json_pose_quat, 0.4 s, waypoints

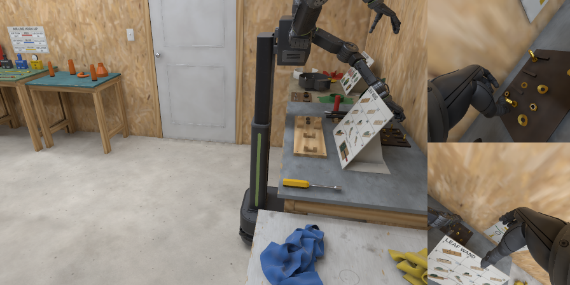R 423 -233 1418, 0 0 -100, 100 0 0, 81, tips 13 -10 103, 18 89 104, 3 90 105, -11 90 102, -24 88 86. L 596 -102 945, 10 -3 -99, -95 31 -10, 12, tips 14 -22 91, 15 -56 92, 5 -36 62, -8 -34 56, -18 -32 50. Base. Camera 49 -1822 1595, -23 87 -43, 97 24 -3
{"right": {"position": [0.423, -0.233, 1.418], "rotation": [0.001, -0.707, -0.707, 0.000], "gripper": 0.081, "thumb": [0.013, -0.010, 0.103], "index": [0.018, 0.089, 0.104], "middle": [0.003, 0.090, 0.105], "ring": [-0.011, 0.090, 0.102], "little": [-0.024, 0.088, 0.086]}, "left": {"position": [0.596, -0.102, 0.945], "rotation": [0.029, -0.586, 0.809, -0.041], "gripper": 0.012, "thumb": [0.014, -0.022, 0.091], "index": [0.015, -0.056, 0.092], "middle": [0.005, -0.036, 0.062], "ring": [-0.008, -0.034, 0.056], "little": [-0.018, -0.032, 0.050]}, "base": [0.000, 0.000, 0.000]}

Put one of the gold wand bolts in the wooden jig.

{"right": {"position": [0.423, -0.233, 1.417]}, "left": {"position": [0.593, -0.096, 0.934], "rotation": [0.030, -0.590, 0.806, -0.046], "gripper": 0.011, "thumb": [0.014, -0.022, 0.090], "index": [0.015, -0.057, 0.092], "middle": [0.005, -0.036, 0.063], "ring": [-0.009, -0.033, 0.056]}}
